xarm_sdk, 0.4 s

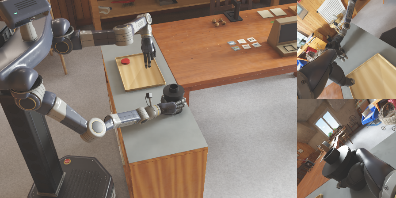R 631 211 75, 18 96 -21, 98 -18 0, 96, tips 15 -9 123, 21 107 123, 5 105 125, -12 105 122, -27 101 104. L 461 421 164, 0 0 -100, -29 96 -1, 71, tips 15 -3 125, 23 -90 125, 6 -90 125, -10 -40 66, -21 -39 60. Base. Camera 726 -1184 1251, -13 76 -64, 99 13 -4
right.set_servo_cartesian([631.1, 211.3, 75.2, -178.9, -77.9, 78.4])
right.set_gripper_position(850)
right.move_thumb(14.6, -9.3, 123.2)
right.move_index(21.4, 107.2, 123.0)
right.move_middle(4.6, 105.3, 124.6)
right.move_ring(-12.0, 104.9, 121.8)
right.move_little(-27.4, 101.4, 103.9)
left.set_servo_cartesian([461.0, 420.7, 164.0, -179.7, 0.1, -163.3])
left.set_gripper_position(631)
left.move_thumb(14.8, -3.5, 124.5)
left.move_index(23.3, -89.9, 125.0)
left.move_middle(6.3, -89.7, 125.3)
left.move_ring(-10.0, -39.8, 66.0)
left.move_little(-21.2, -38.7, 59.9)
base.move(0.0, 0.0, 0.0)

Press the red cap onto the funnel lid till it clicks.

right.set_servo_cartesian([631.0, 211.4, 75.5, -180.4, -78.0, 79.8])
right.set_gripper_position(758)
right.move_thumb(12.6, 13.7, 125.2)
right.move_index(21.0, 83.3, 127.9)
right.move_middle(5.2, 94.3, 126.0)
right.move_ring(-11.6, 98.2, 123.6)
right.move_little(-27.7, 102.5, 102.7)
left.set_servo_cartesian([398.4, 499.8, 152.8, -179.8, 0.0, -155.8])
left.set_gripper_position(632)
left.move_thumb(14.6, -3.4, 124.5)
left.move_index(23.3, -90.0, 125.0)
left.move_middle(6.3, -89.8, 125.3)
left.move_ring(-10.0, -39.9, 66.0)
left.move_little(-20.9, -38.6, 59.9)
base.move(0.0, -0.2, 0.0)
